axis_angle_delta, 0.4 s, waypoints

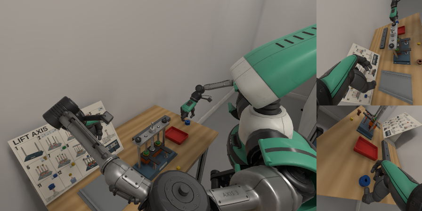R 327 -458 792, 0 -1 -100, 63 78 -1, 31, tips 16 15 108, 16 79 109, 6 44 74, -10 41 66, -22 39 60. L 602 159 1066, 2 -1 -100, -25 97 -1, 40, tips 15 -20 124, 24 -74 125, 7 -75 125, -10 -40 66, -21 -39 59. Base. Camera 273 554 1498, 22 -83 -51, -97 -26 1

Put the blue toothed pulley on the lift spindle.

right position: -0.1 0.1 -2.2; gripper: 3.2; thumb: 0.0 0.0 0.0; index: 0.0 0.0 0.0; middle: 0.0 0.0 0.0; ring: 0.0 0.0 0.0; little: 0.0 0.0 0.0
left position: 0.0 0.0 0.0; thumb: 0.0 0.0 0.0; index: 0.0 0.0 0.0; middle: 0.0 0.0 0.0; ring: 0.0 0.0 0.0; little: 0.0 0.0 0.0
base: 0.0 0.0 0.0
